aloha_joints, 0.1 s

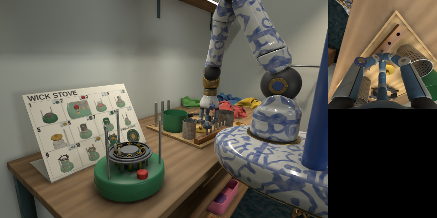R joints -3 24 -28 136 27 24 -51, 353 -119 79, 1 0 -100, 100 6 1, 3, tips 0 -7 147, 8 5 147, -10 5 147. Torso joints 574. Base. Camera -51 717 394, 60 -76 -25, -78 -63 1
[-0.055, 0.411, -0.488, 2.381, 0.477, 0.423, -0.898, 0.02, 0.000, -0.007, 0.147, 0.008, 0.005, 0.147, -0.010, 0.005, 0.147, 0.574, 0.000, 0.000, 0.000]

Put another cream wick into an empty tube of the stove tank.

[-0.121, 0.351, -0.554, 2.377, 0.401, 0.484, -0.825, 0.00, 0.000, -0.002, 0.144, 0.001, 0.000, 0.143, -0.003, 0.002, 0.143, 0.574, 0.000, 0.000, 0.000]
